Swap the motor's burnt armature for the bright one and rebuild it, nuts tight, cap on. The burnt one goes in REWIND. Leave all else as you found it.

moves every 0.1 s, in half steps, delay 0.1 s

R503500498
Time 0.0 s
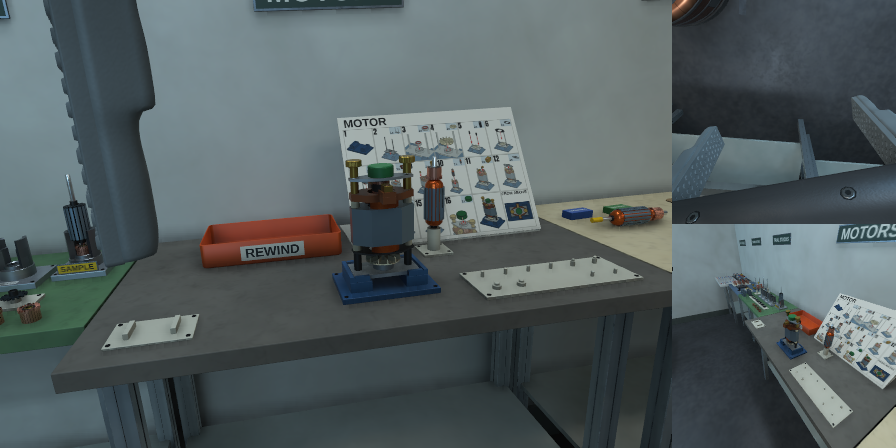C516 R476502265500600500412500453110

B504500500
B513500500
B526500500
B540500500
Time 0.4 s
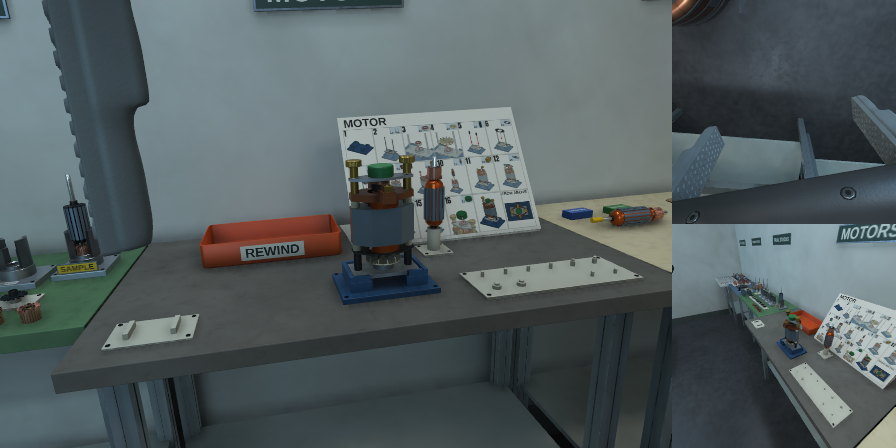C516 R474502267500600500412500453110

B551500500
R503500500 B559500500
B564500500
B567500500
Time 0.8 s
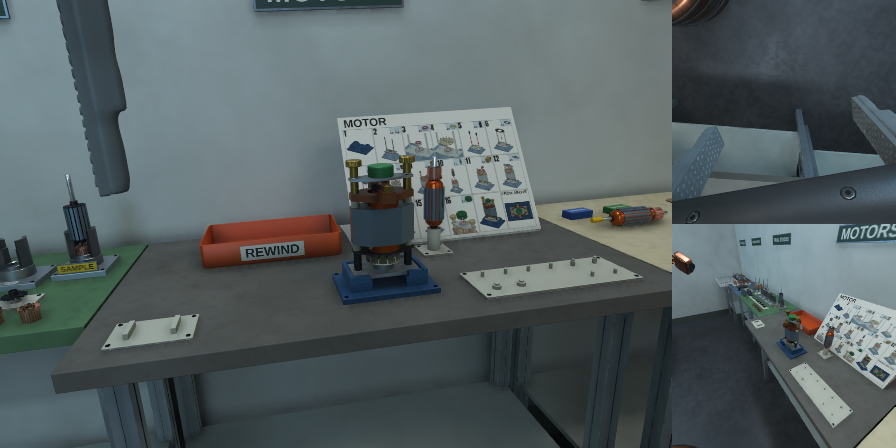C516 R464502286500600500412500453110

B567500500
B564499500
R494504502 B556498500
B547499500
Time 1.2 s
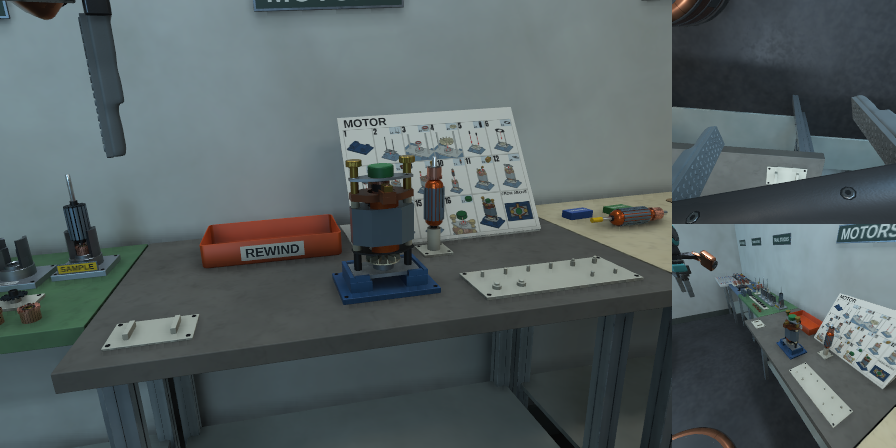C516 R453501310500600500412500453110

B537500500
B524501499
B511501500
hold
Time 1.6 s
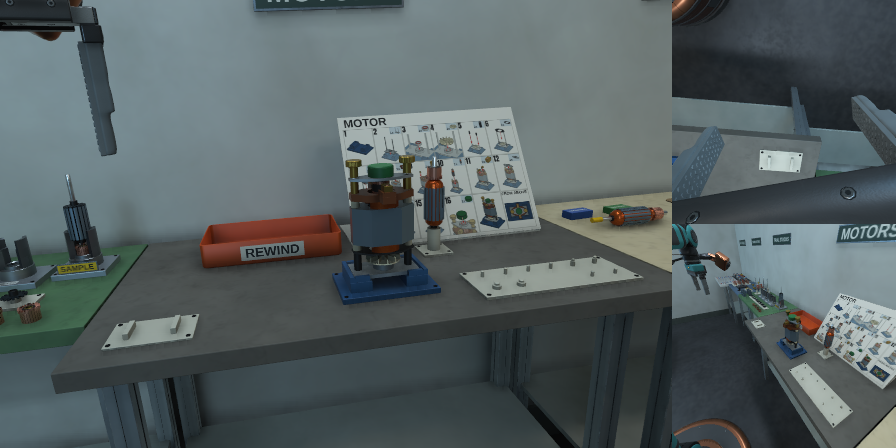C516 R445502322500600500412500453110

hold
hold
hold
hold
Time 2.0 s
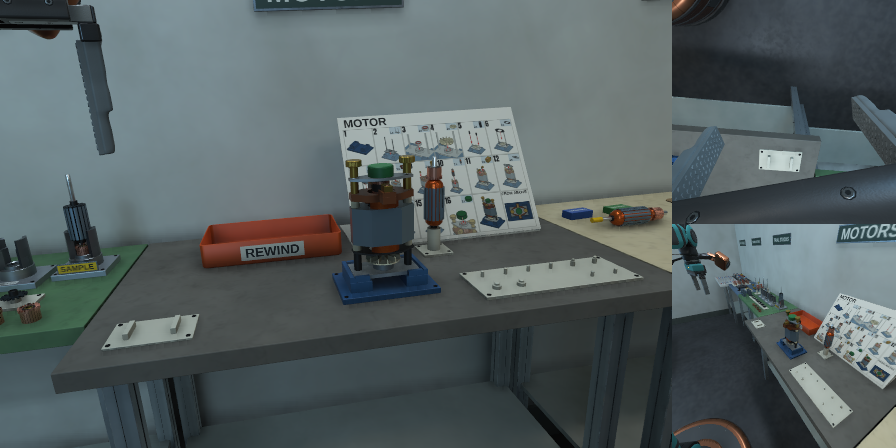C516 R445502322500600500412500453110

hold
R513498511500506500460
R524500527500512500460
R547504555500524500460
R565506577500534500460
